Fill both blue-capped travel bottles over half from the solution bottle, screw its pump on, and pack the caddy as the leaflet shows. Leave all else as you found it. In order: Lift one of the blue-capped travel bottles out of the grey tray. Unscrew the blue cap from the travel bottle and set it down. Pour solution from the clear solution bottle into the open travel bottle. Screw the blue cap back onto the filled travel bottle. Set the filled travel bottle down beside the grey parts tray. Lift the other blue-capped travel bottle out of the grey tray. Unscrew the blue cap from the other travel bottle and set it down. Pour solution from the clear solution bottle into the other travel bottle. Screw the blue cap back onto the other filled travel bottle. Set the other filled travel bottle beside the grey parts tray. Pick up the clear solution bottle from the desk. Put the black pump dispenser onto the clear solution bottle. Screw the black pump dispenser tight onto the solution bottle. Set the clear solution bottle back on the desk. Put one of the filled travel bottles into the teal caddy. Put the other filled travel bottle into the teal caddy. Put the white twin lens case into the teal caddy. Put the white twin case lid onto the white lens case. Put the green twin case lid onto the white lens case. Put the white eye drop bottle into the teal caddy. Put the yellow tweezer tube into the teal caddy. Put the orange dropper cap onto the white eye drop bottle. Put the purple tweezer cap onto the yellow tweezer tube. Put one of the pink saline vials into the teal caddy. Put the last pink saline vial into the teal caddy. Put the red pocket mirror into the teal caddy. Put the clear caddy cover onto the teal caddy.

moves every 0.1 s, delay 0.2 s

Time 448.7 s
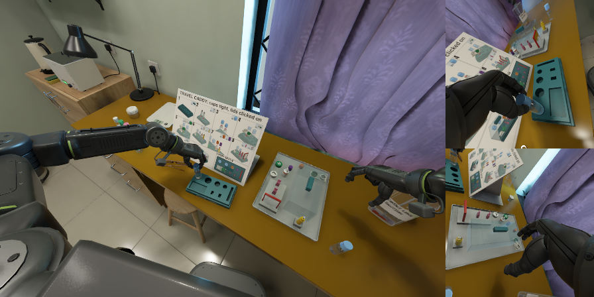C549 R596603300500600500475500597062t512502604i520577605m506576605r491534556l482533550e629555208 L475630338503600498402503481016t511476605i521447606m505447606r492464547l483467545e392565295 E514549

L499507499
L500506499
L500506499
L500506499e501498502
L499506499
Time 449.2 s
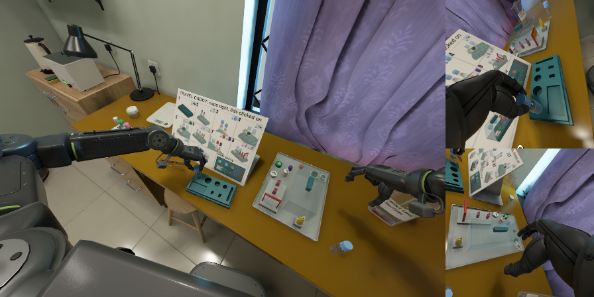C549 R596603300500600500475500597062t512502604i520577605m506576605r491534556l482533550e629555208 L474633338503600498402503481016t511476605i521447606m505447606r492464547l483467545e393566295 E514549

L499506499
L500505499
hold
L500502499
hold
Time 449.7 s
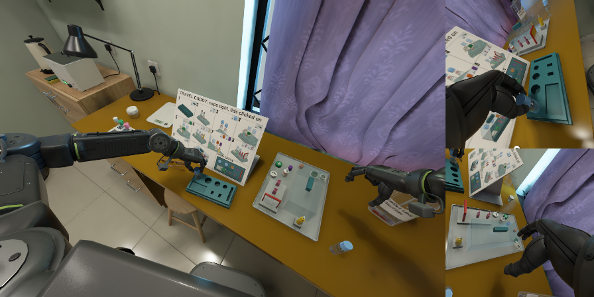C549 R596603300500600500475500597062t512502604i520577605m506576605r491534556l482533550e629555208 L474636338503600498402503481016t511476605i520448606m505447606r492464547l483467545e393566296 E514549

hold
hold
hold
hold
R498508488500492500500t500501500i500499500m500499500 Lt502483495i498509497m500508497
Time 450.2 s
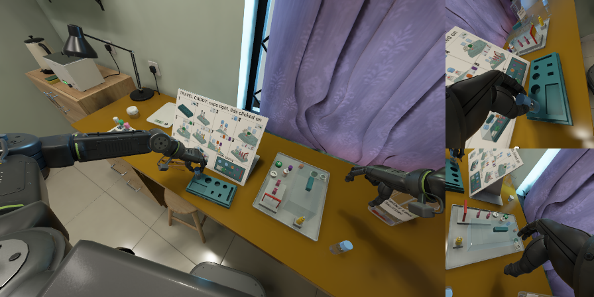C549 R596603300500600500475500597062t512502604i520577605m506576605r491534556l482533550e629555208 L475636338503600498402503481016t511476605i520448606m505447605r492464547l483467545e394566296 E514549

R496517476500484500500t500507500i500494500m500493500 Lt501492498i499504499m500504499
R495528461500474500500t500511500i500489500m500489500 Lt500501500i500499500m500499500
R494535452500467500500t501515500i500494500m500493500r500500499
R493539448500464500500t501500500i500499500m500499500r501500500 Lt500501500i500498500m500498500
R493539450500464501500t500501500i500497500m500498500 Lt500501500i500498500m500498500
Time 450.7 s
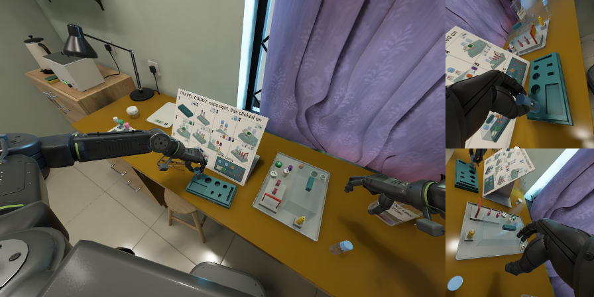C549 R595609293500600500459501591050t512507605i520571605m506570605r491534556l482533550e627558202 L475636338503600498402503481018t511477605i520447606m505446606r492464547l483467545e394566296 E514549

R494534460500472501500t501516497i500490499m499491498r500500499e494499484 Lt500503500i500496500m500496500
R496528472500481501500t500501500i500498500m500498500r499500500e498495494 L499498500t501508500i500491500m500493500r500500503l500500501
R498518485500490500500t500497500i500501500 L499488500t501506500i499493500r500501503
Rr500500501 L498475499500499500500t501503500r500500504l500500503
L492463499500494500500i500500499r500501504
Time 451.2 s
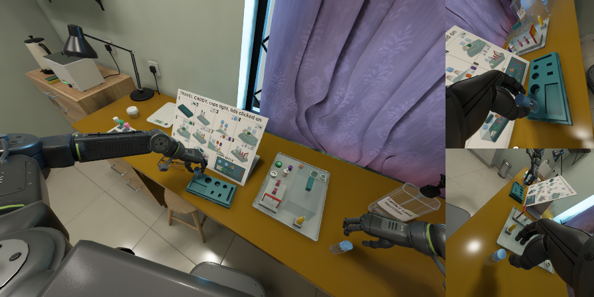C549 R593625274500600501423499563029t513521604i520562605m505562604r492534555l482533550e623561191 L475636338503600498402503481027t511481605i521441606m505441606r492464548l483467545e394566296 E514549

L483456499500487500500r500500503l500500502
L470454498500478501500t500499500l500500501
L460455498500470502500r500500502l500500501
L456458497500467502500l500500501
L458462498500468502500
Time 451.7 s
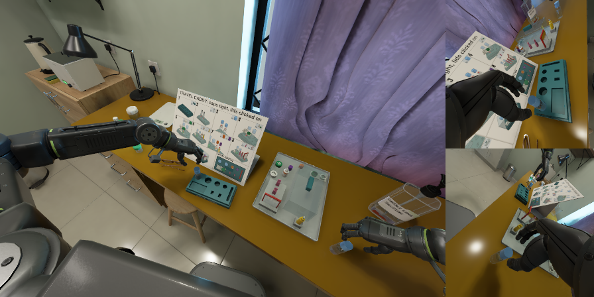C549 R593627272500600500420500560040t513513604i520566605m506565605r492534556l482533550e624560191 L467619338503600499407502463033t512484605i520438605m505438606r492465553l482468549e385559286 E514549

L465469498500473501500r500501501
L474477499500479501500
L484487499500488501500
hold
L498498499
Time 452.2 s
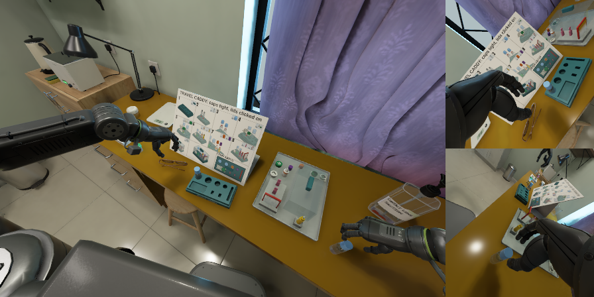C549 R593627273500600500420500560040t513513604i520566605m506565605r492534556l482533550e624560191 L453605337501600500429501430033t512484605i520438605m505438606r492466555l482468550e379555273 E514549

hold
hold
hold
hold
hold
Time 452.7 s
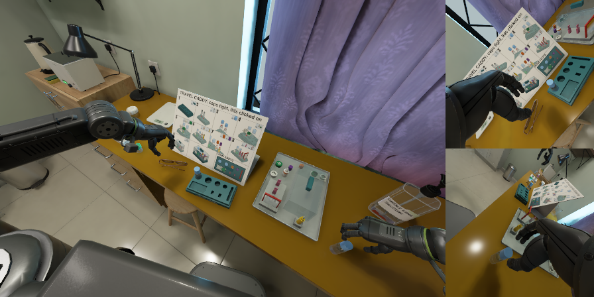C549 R593627273500600500420500560040t513513604i520566605m506565605r492534556l482533550e624560191 L451604337501600500432500427033t512484605i520438605m505438606r492466555l482468550e378555272 E514549

R499510499500499500500
R499521499e505495513
R499527499e507492517
R500525499e507492518
R500516499e504496511
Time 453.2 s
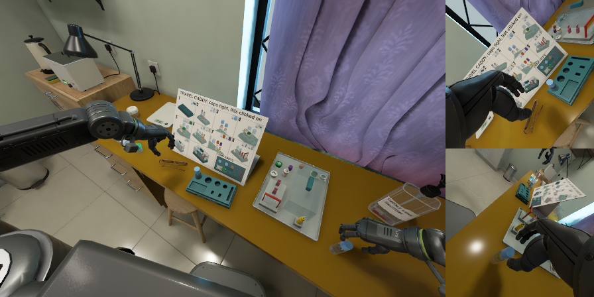C549 R593630273500600500420500560040t513513604i520566605m506566605r492534556l482533550e625560193 L451604337501600500432500427033t512484605i520438605m505438606r492466555l482468550e378555272 E514549

hold
hold
hold
R499500499
hold
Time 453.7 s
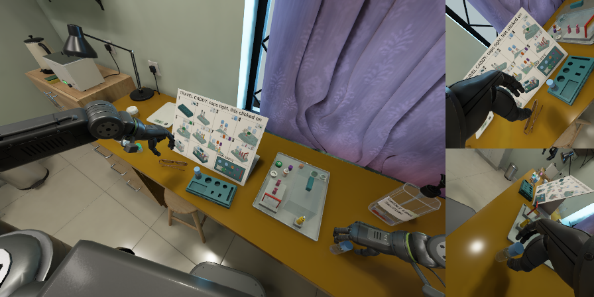C549 R593637273500600500420500560040t513513604i520566605m506566605r492534556l482533550e626558197 L451604337501600500432500427033t512484605i520438605m505438606r492466555l482468550e378555272 E514549

hold
Rt500505500i500496500m500496500
Rt500510500i500490500m500490500
Rt500512500i500488500m500488500
Rt500511500i500488500m500488500
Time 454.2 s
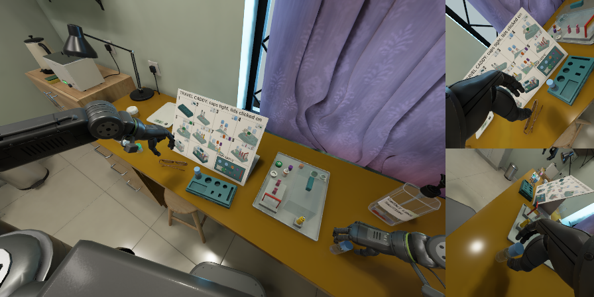C549 R592637273500600500420500560038t513514604i520565605m506565605r492534556l482533550e626558197 L451604337501600500432500427033t512484605i520438605m505438606r492466555l482468550e378555272 E514549

Rt500502500i500498500m500499500
Rt501508497i499497498m499498498r500500498l501500499
Rt501516495i499495498m499495497l501500498
Rt501516495i499493498m499493497r500500497
Rt501516495i499491497m500491497l501500498
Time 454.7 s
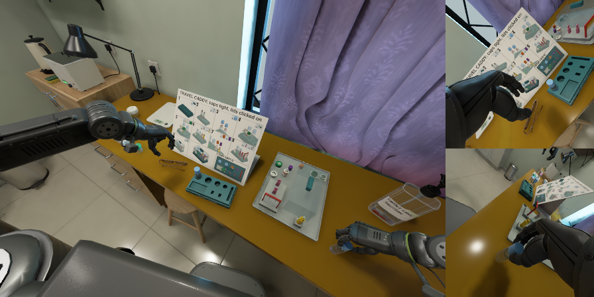C549 R592637273500600500420500560019t513523605i520554605m505555605r492534555l482533549e626558197 L451604337501600500432500427033t512484605i520438605m505438606r492466555l482468550e378555272 E514549

R500499499i499490497r500500498l501500498
Rr500500498
Rr500500498l500500498
hold
Rr500500498l500500498
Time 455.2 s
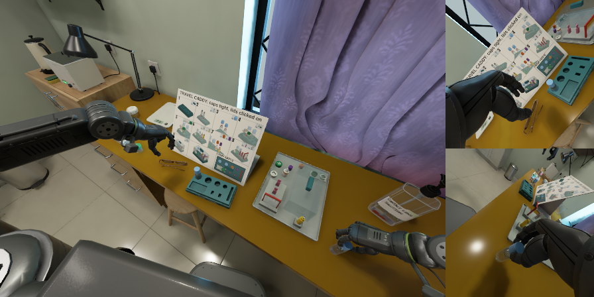C549 R592637272500600500420500560016t513525604i520553605m505554605r492533552l483533546e626558197 L451604337501600500432500427033t512484605i520438605m505438606r492466555l482468550e378555272 E514549

hold
hold
Rr500501498l500501499
hold
hold
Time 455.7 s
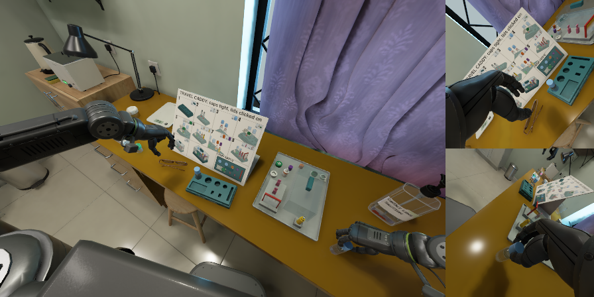C549 R593637272500600500420500560016t513525604i520553605m505554605r492533549l482533544e626558197 L451604337501600500432500427033t512484605i520438605m505438606r492466555l482468550e378555272 E514549

R500485499 L500499499
R499468500 L500498499
R498449502500501500500r499501499l500501500
R493441505499503500500
R478450518499506500500 L500499499
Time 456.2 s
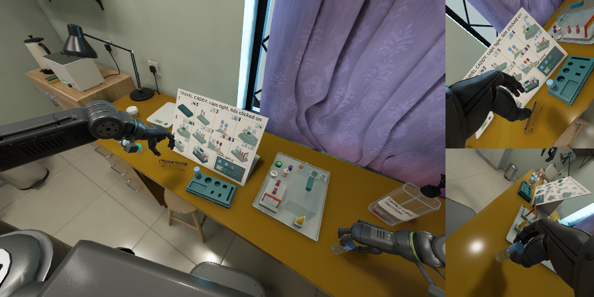C549 R592630273500600500420500560016t513525604i520553605m505554605r492534548l482534543e625557193 L451604337501600500432500427033t512484605i520438605m505438606r492466555l482468550e378554271 E514549

R462467533500508500500
R450483545500509500500
R444492550500510500500
R442496550501511501500e510493585
R441498550501511501500e501492589
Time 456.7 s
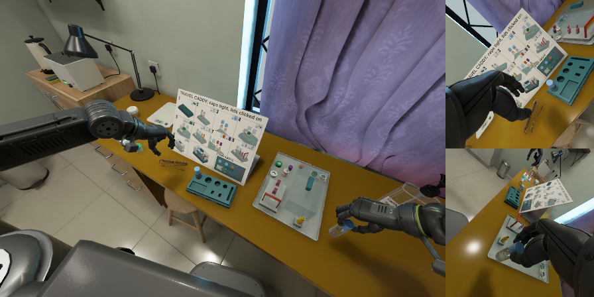C549 R580614285501600499426502568016t513525604i520553605m505554605r491535547l482535543e629556209 L451603337500600500432500427033t512484605i520438605m505438606r492466555l482468550e378555272 E514549

R442498550502511501500e492491590
R441498549502510501500
R439497548502510501500
R437497544501511500500
R433498538501511500500
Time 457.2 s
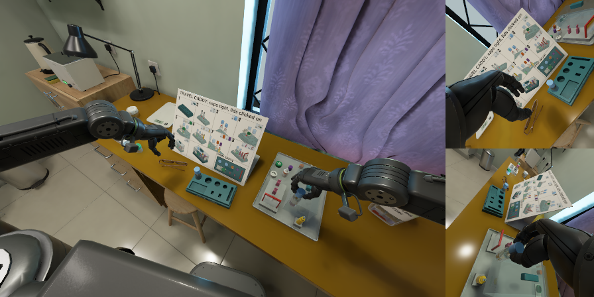C549 R557613305501600499437501578016t513525604i520553605m505554605r491535547l482535543e627553240 L451604337500600500432500427033t512484605i520438605m505438606r492466555l482468550e378554271 E514549

R430498531502511500500e449506572
R427498525502511501500e444507565
R426497521502511501500e438506559
R426497519501511501500e434506552
R427498518501511500500
